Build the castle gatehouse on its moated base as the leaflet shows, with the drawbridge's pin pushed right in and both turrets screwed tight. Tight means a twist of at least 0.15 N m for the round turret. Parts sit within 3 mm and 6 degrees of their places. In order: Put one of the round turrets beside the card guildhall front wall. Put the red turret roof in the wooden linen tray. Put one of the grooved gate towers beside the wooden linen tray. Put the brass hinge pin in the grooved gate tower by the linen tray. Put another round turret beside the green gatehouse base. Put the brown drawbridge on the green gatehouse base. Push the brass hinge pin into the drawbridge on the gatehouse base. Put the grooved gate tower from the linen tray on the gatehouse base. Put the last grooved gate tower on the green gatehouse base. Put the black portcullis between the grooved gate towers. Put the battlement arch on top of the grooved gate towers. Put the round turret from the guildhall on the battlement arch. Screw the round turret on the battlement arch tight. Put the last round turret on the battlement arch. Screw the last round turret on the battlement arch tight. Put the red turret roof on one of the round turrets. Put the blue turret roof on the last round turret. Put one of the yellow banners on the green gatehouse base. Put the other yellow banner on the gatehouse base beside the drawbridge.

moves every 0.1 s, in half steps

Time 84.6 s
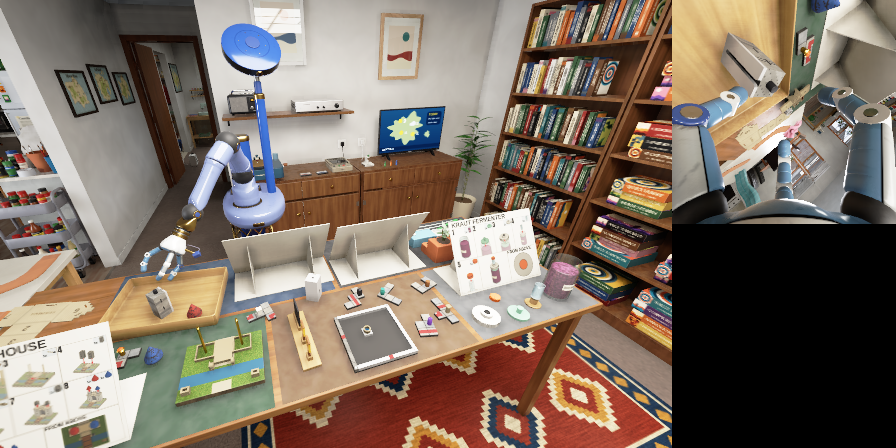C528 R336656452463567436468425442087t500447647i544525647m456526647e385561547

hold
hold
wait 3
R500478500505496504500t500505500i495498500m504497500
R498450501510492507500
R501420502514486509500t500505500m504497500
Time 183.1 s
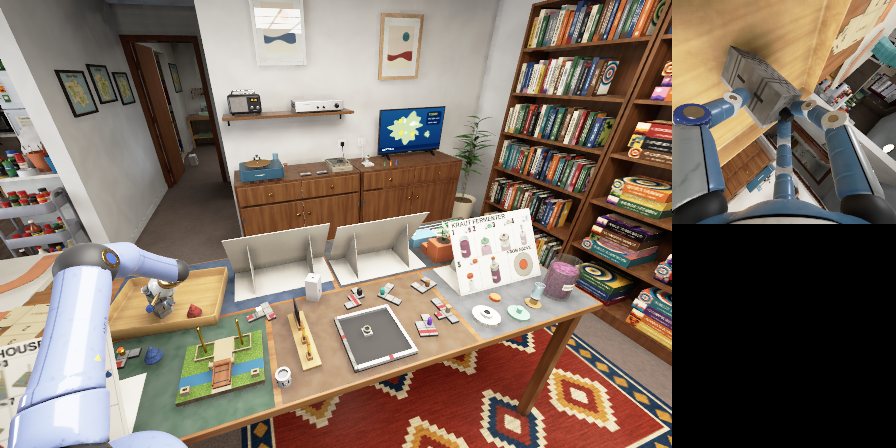C528 R331669445433564538445423532039t500449647i515508649m487507649e382579361

Ri494497499m507496498
Ri493497498m507496497
R501500504m507497497
R501494504
R501484504
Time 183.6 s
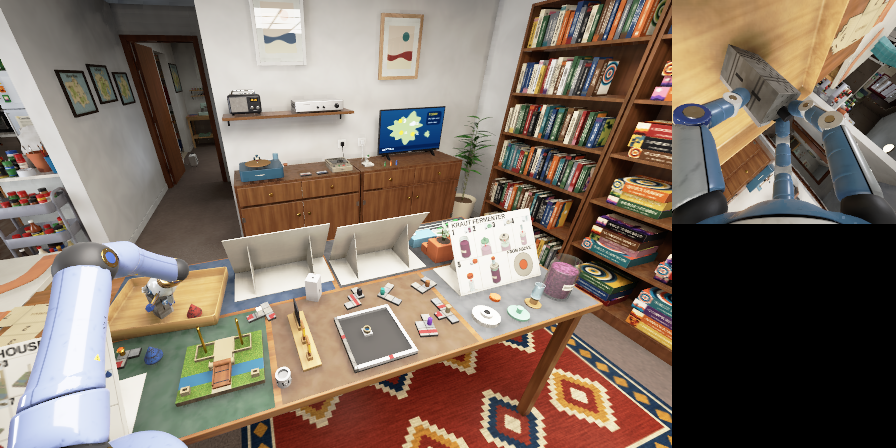C528 R331668445433564538445423532036t500449647i514506649m489504648e382578361

R501472504m507500498
R501462504
R501454504
R501450504
R501448504
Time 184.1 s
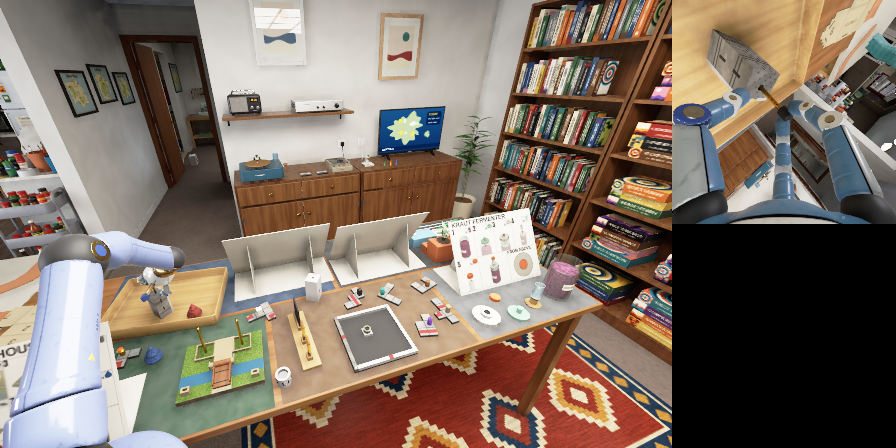C528 R331656444433563538445423532036t500449647i514506649m489504648e383572357

R501456504
R499464506
R499480506
hold
R501502504498500501500
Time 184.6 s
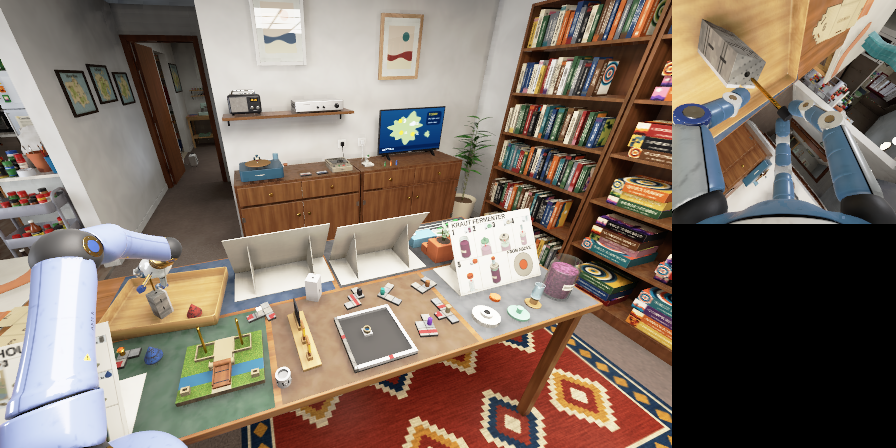C528 R331649445433563538445423532036t500449647i514506649m489504648e383568355

hold
hold
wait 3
R519490498492506503500
R539478488482512506500
R560480480473518510500
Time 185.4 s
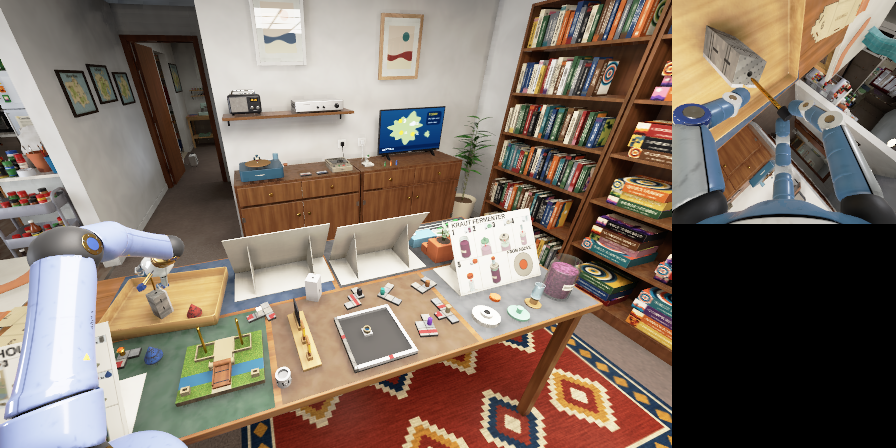C528 R335647443433564537448424539036t500449647i514506649m489504648e385565354

R572492473465522514500e515462474
R586500468461524515500
R598502461460526513500
R604502459460526513500
R604504459460526513500
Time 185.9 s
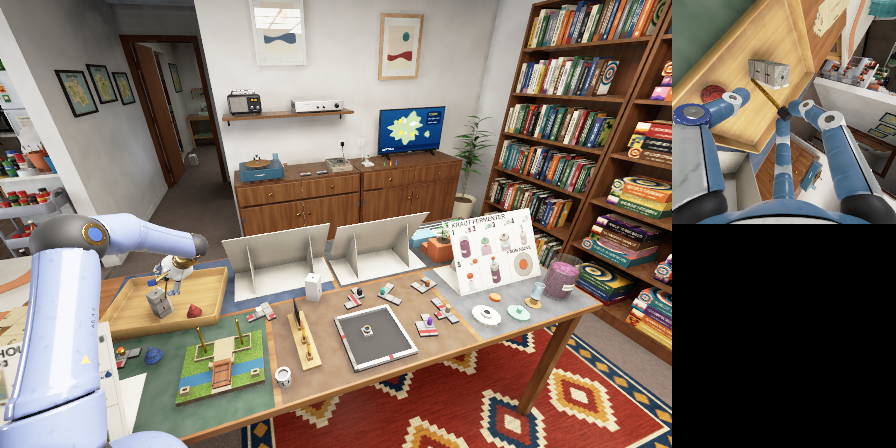C528 R357645433432567531469436571036t500449647i514506649m489505648e394558351

R603504460458526511500
R604504459458526511500
R604504459458526511500
R604504459457526510500e524480485
R604504459459526509500e520482487
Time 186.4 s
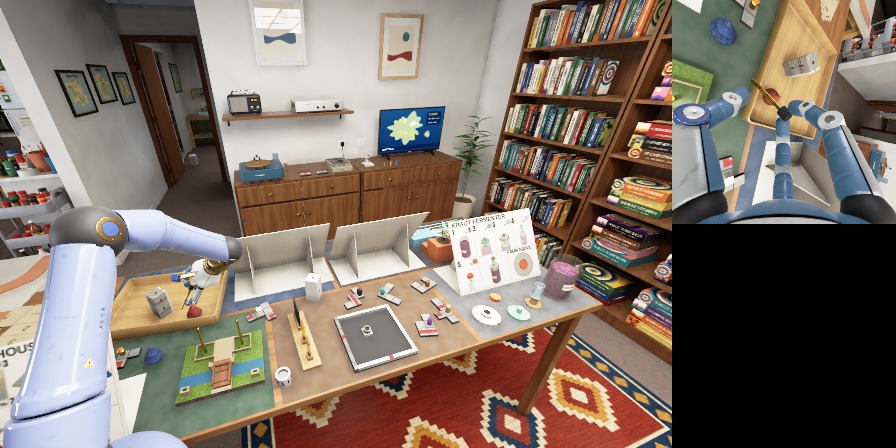C528 R384645421432569523495464593036t500449647i514506649m489505648e404555350

R604504459459528509500
R604504459458528507500
R605504460459528506500
R604504459459528506500
R604504459459528506500
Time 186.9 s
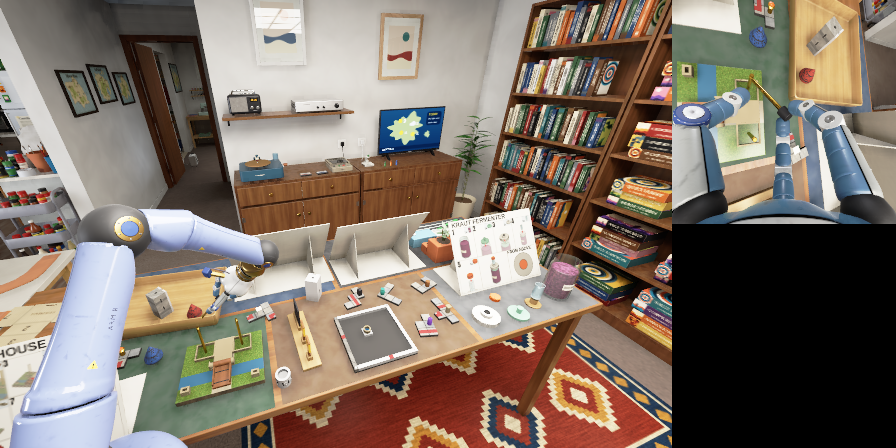C528 R410645410432571515521499598036t500449647i514506649m489505648e414556352

R604504459460528503500
R603506460460528503500e523504500
R592516466460528503500
R578530474458528501500
R560550480460528500500
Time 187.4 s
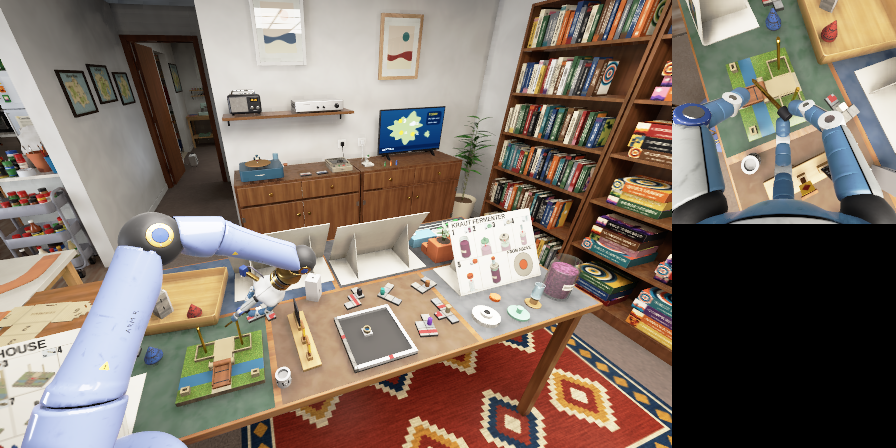C528 R435648399432573506544533583036t500449647i514506649m489505648e424562357

R543570487462530499500
R525590496462530499500
R511604502462530499500
R504612505462530496500e485556534
R504610505464528495500e483558530
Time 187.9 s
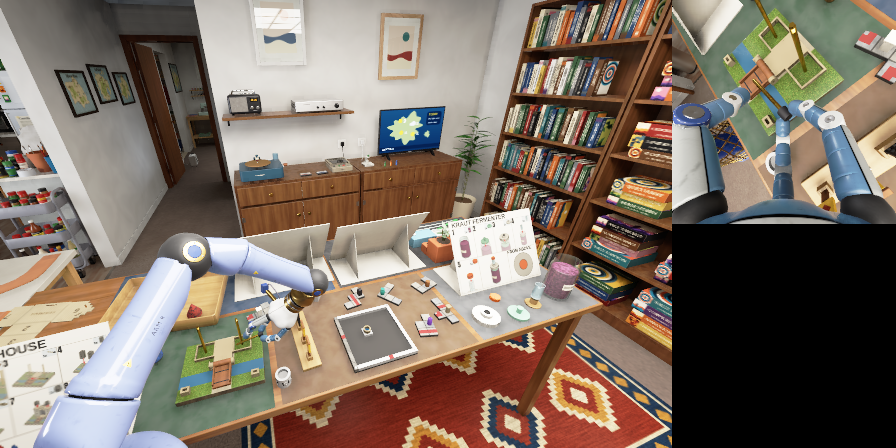C528 R440671396433574498562558552036t500449647i514506649m489505648e428579366

R504592505471524495500e484546522
R504568505479518496500
R502536506490510497500
R502516503
R502506503
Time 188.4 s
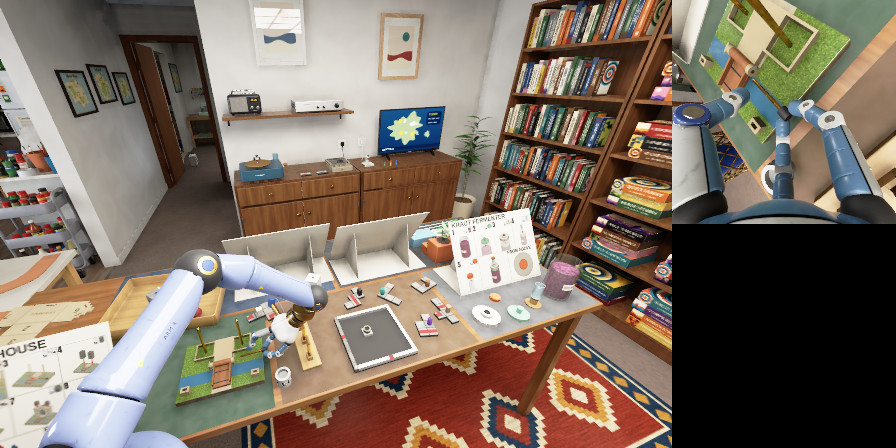C528 R440686396434575495569564534036t500449647i514506649m489505648e429590370

hold
hold
hold
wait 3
R499508506497500502500
R496514505495502504500
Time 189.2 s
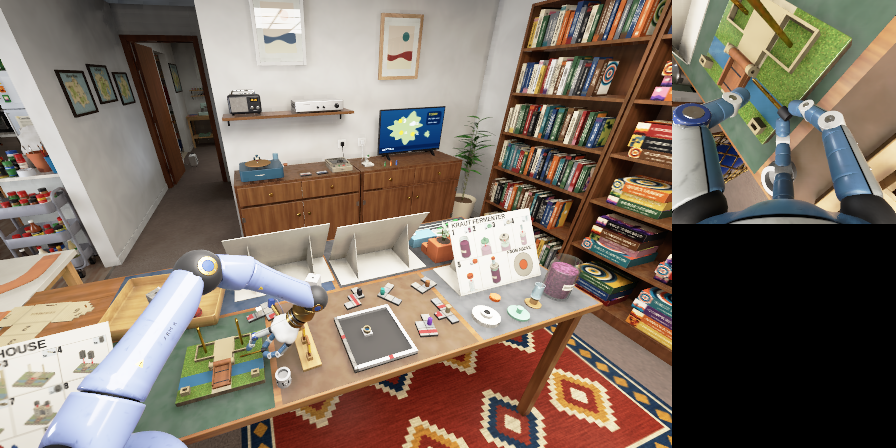C528 R440686397433574494569564533036t500449647i514506649m489505648e429591370

R495518506494502505500
R495518506495500506500
R495518506495500506500
R495518504
R498512504497502502500
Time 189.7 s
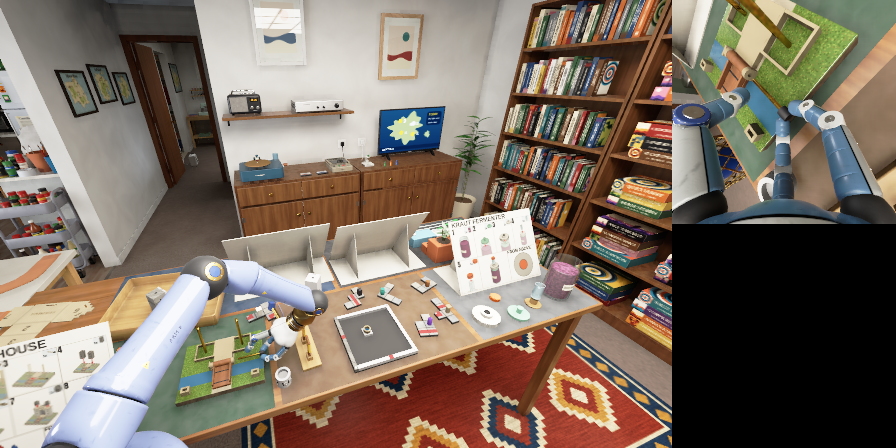C528 R438690397430571492567568530036t500449647i514506650m489504648e430595371

hold
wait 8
R502506506
hold
hold
R498506504503498500500
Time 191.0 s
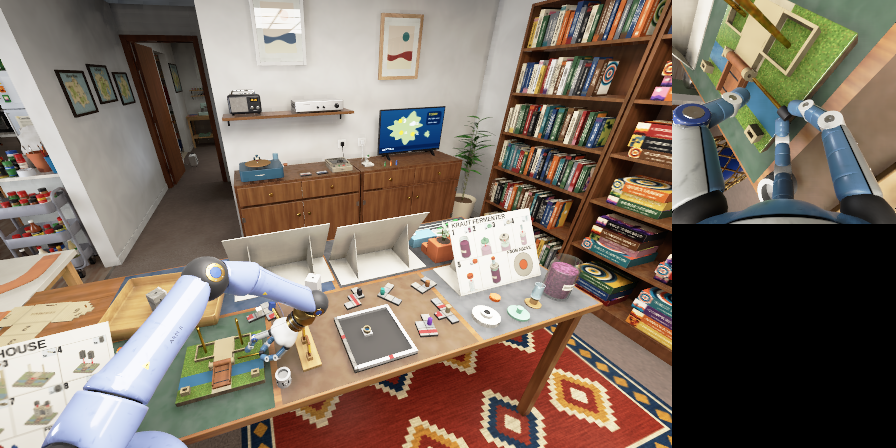C528 R438690397430571491566569529036t500449647i514506649m489504648e431596371

R494506502504496499500
R490506500
R488506501
R488506501
R491506502
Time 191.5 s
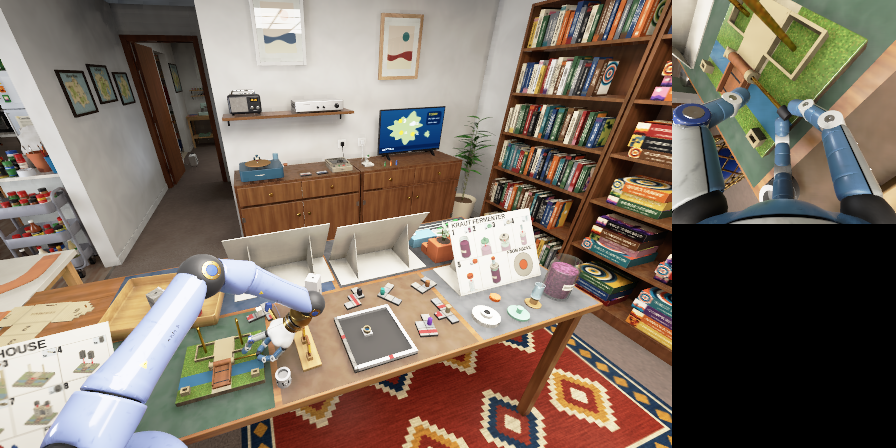C528 R435690396431572492566568532035t500449647i514506649m490503648e429594371

R491506502
R490506500
R488506501
R488506501
R487506500
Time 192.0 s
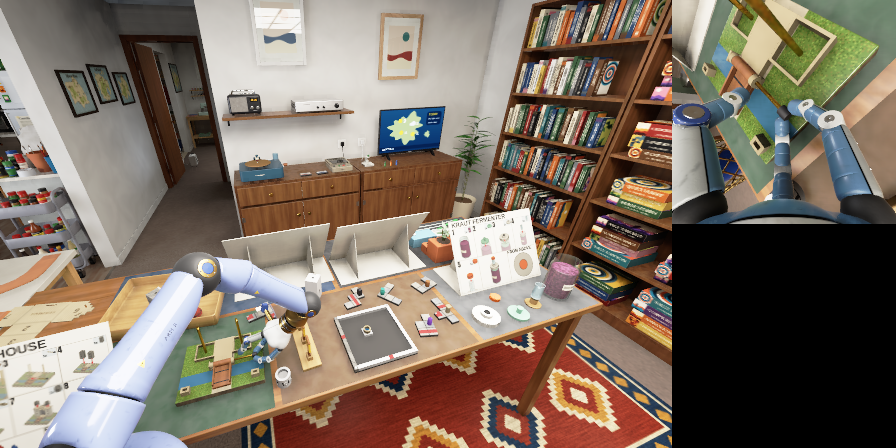C528 R433690395431572492566568531035t500449647i514506649m490503648e427593371

R487506500
R491506502
hold
hold
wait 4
R490506500
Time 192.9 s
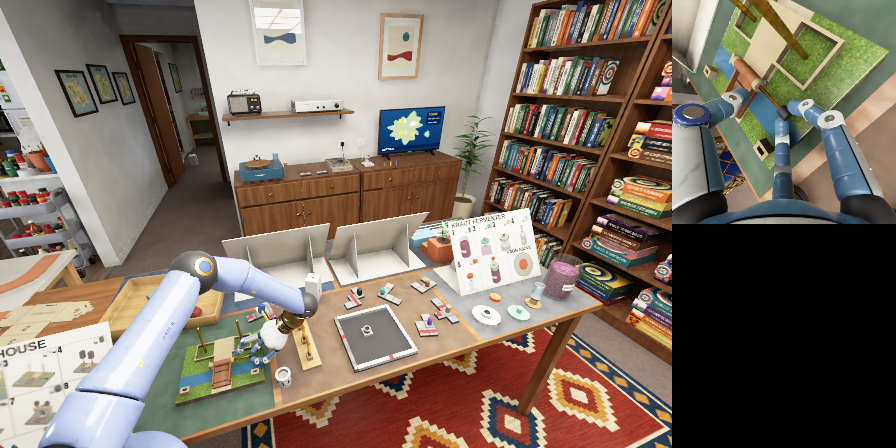C528 R431690395431572492566568531035t500449647i514505649m490503648e426592371

R479506498
R475506496e460476497
R476506498
R479506498
R479506498
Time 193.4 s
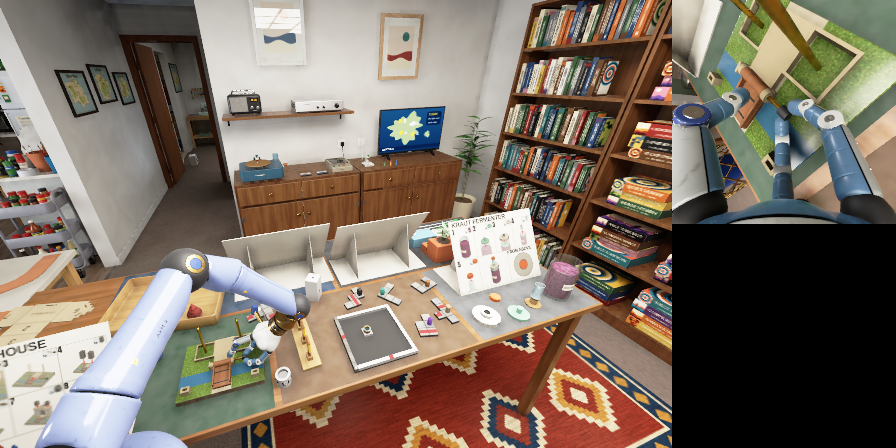C528 R425690393431572492566568531035t500449647i515505649m490503648e421590371

R482506499
R484506499
R487506500
R487506500
R487506500m504501499
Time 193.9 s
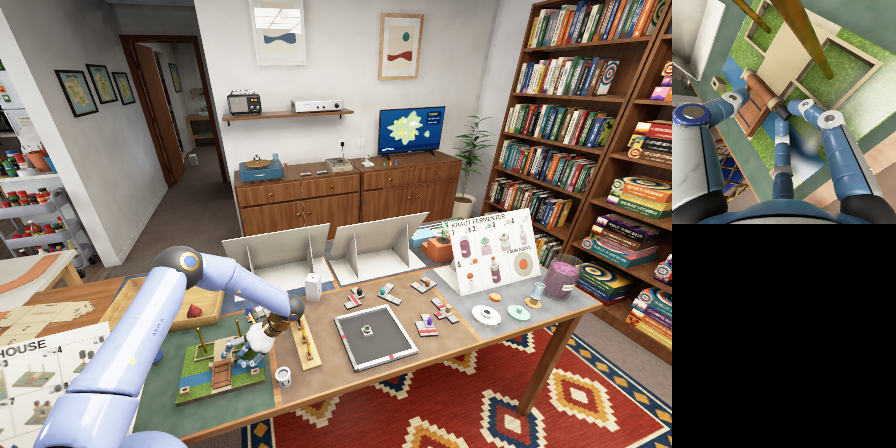C528 R421690392431572492566568531035t500449647i514505649m490503648e418588371

R486506501
hold
R491506502
hold
hold
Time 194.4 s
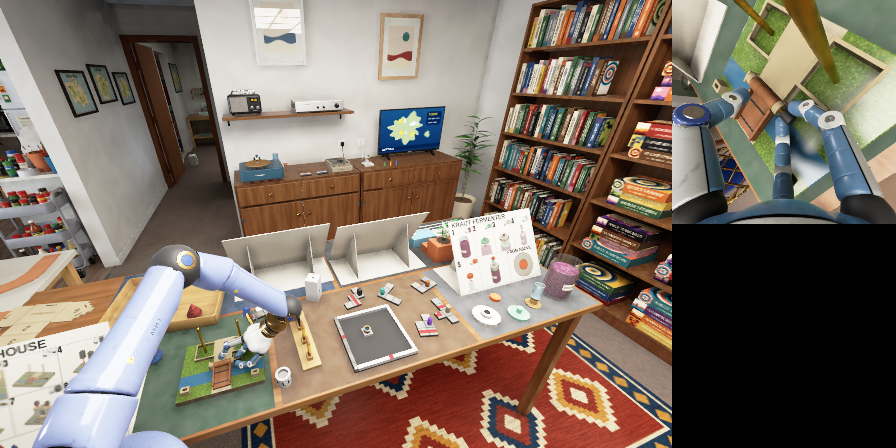C528 R419690391431572492567568531035t500449647i514506649m490504648e417587371

hold
R498506504
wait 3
Rm503500499
hold
hold
R501506504m503501499
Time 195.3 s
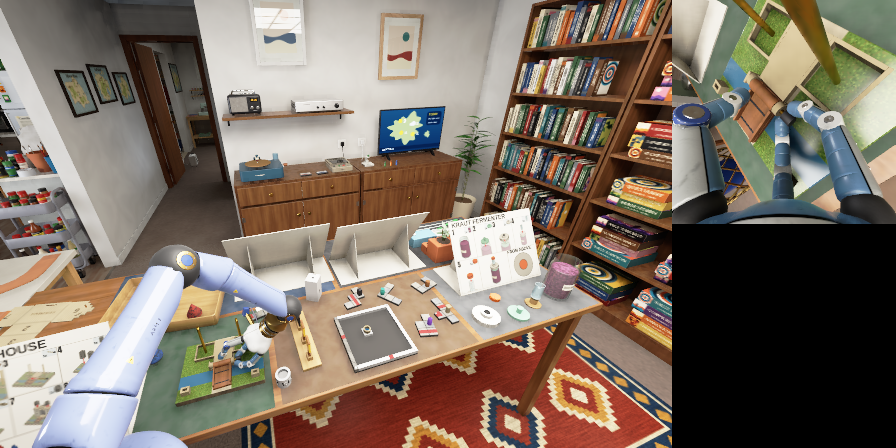C528 R419690391431572492566568531034t500449647i512506649m490503648e417587371

R502506503
hold
R503506500
hold
hold
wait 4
